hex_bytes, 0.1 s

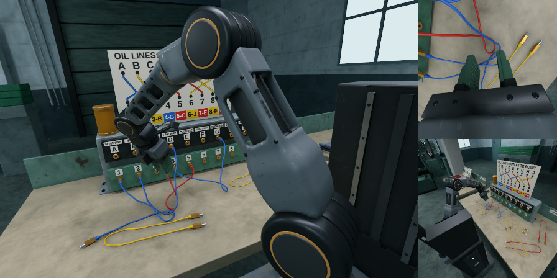R -160 282 624, 26 90 36, 80 1 -60, 31. Base. Camera 452, -2 30 95, 100 5 0

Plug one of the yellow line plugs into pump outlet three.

7B88E68E473C802988AAA800800800
